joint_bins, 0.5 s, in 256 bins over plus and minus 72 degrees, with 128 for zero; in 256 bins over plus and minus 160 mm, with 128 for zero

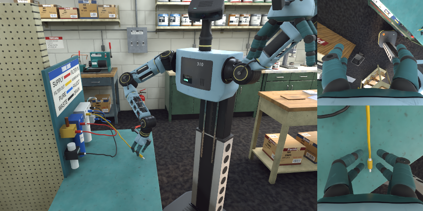R joints 58 41 -113 108 40 -79 -109, 326 -220 44, 10 -34 -94, -96 -27 0, 28, tips 19 -22 131, 19 22 131, -19 22 131, -19 -22 131. L joints 8 140 5 79 -42 109 -94, 349 451 659, 0 0 -100, 0 -100 0, 112, tips 19 66 131, 19 -66 131, -19 -66 131, -19 66 131. Torso joints 858. Base. Camera 896 636 724, -61 -71 -36, -76 65 0

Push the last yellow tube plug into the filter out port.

127 127 127 125 127 129 127 59 128 130 128 128 126 128 128 126 128 128 130 128 128 128 128 128 128 128 128 255 128 128 128 128 128 128 128 128 128 128 128 128 128 128 128 128
